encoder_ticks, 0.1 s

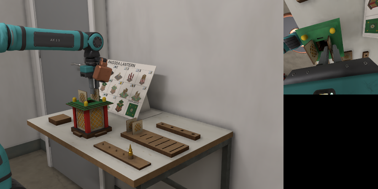R joints -15 -15 111 0 84 93, 486 118 187, 0 0 -100, 98 22 0, 15. Camera 22 -1142 502, 48 84 -25, 87 -50 -2
1872,1877,3313,2048,3002,3106,15

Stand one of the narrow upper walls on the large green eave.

1872,1878,3304,2048,3010,3106,15
